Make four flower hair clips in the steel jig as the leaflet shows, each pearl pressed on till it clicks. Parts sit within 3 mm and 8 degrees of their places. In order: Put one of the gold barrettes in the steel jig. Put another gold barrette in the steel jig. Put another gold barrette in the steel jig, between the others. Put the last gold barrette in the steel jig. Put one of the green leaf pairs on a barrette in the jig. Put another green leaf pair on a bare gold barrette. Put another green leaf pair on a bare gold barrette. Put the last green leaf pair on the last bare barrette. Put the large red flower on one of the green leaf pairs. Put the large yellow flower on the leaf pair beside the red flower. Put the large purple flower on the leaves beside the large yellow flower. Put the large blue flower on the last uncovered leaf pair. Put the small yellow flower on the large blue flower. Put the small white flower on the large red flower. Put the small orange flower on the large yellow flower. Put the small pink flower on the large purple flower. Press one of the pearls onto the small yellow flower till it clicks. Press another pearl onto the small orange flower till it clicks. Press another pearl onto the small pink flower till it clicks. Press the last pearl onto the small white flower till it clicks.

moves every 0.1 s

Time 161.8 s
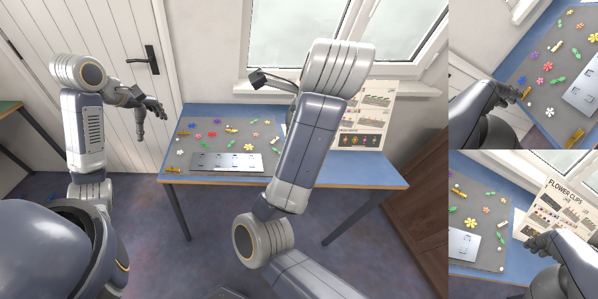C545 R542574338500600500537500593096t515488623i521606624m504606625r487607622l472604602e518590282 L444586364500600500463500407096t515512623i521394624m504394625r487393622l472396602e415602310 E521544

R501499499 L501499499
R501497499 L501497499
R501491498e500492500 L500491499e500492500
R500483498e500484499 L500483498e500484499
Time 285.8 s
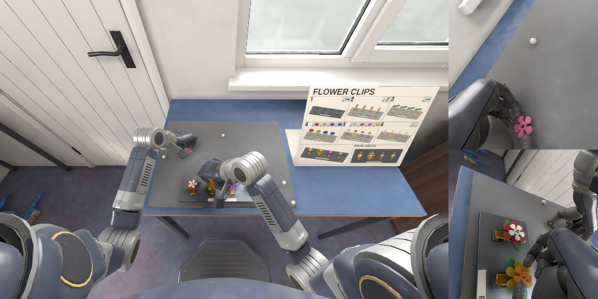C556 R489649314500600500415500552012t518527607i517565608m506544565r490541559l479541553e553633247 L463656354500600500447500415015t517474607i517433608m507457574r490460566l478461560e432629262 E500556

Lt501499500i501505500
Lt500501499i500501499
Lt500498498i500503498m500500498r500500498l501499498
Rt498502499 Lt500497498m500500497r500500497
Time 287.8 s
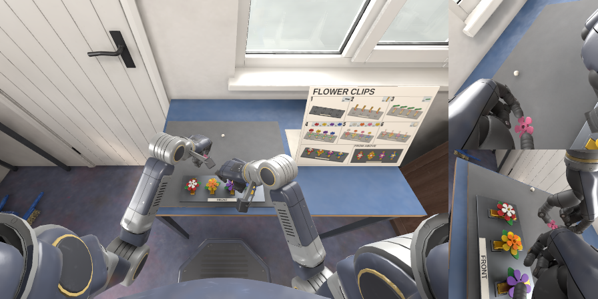C556 R508643310500600500420500560013t517527606i517567608m507544573r490540564l478541557e554632236 L484642335500600500457501410013t517473607i518435608m507455563r490458556l478458551e438632254 E500556

R564500487500508500500r500500501l500500501 L542501461500494500500
R564500488500508499500m500500501 L542502462500494500500
R564501488499508499500r500500501l500499501 L539503464500494500500
R563502488499508500500 L529504473499496500500
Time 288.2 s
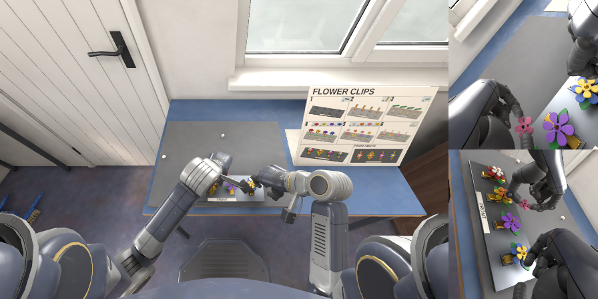C556 R537643304500600500428500569013t517527606i517567608m507544574r490540565l478540558e550629223 L502643318500600501466501406013t517473607i518435608m507455563r490458556l478458551e442632250 E500556

R561505488500508500500 L518503483499497500500
R549512490500507499500l501499501 L508502491
R535518492499505499500
R519518495 L500499499
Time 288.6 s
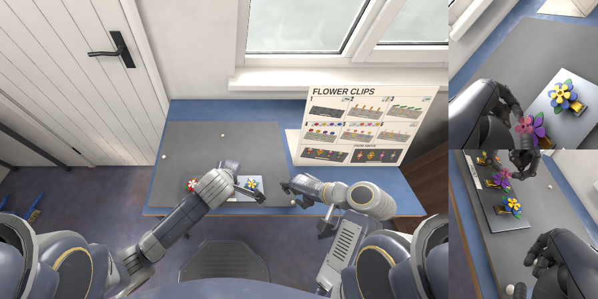C556 R559648300500600500436500576013t517527606i517567608m507544574r490540566l479539559e545629222 L507644313500600500468500405013t517473607i518435608m507455563r490458556l478458551e441632251 E500556

R506514498
R501508500
hold
hold
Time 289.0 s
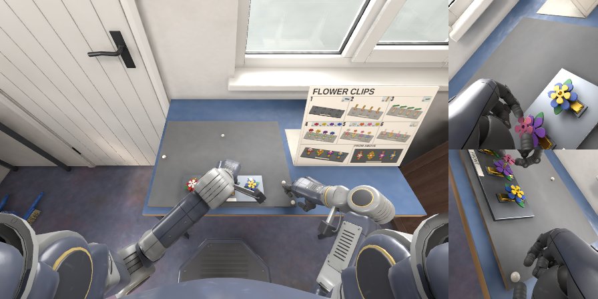C556 R560652299500600500436500577013t517527606i517567608m507544574r490540566l479539559e544628221 L507644313500600500468500405013t517473607i518435608m507455563r490458556l478458551e441632251 E500556

hold
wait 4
R499503499 L499502499500503500500t500495497i501505499r500499499
R498508499 L499504499500506500500
R499509499501500500500 L500505500501505500500
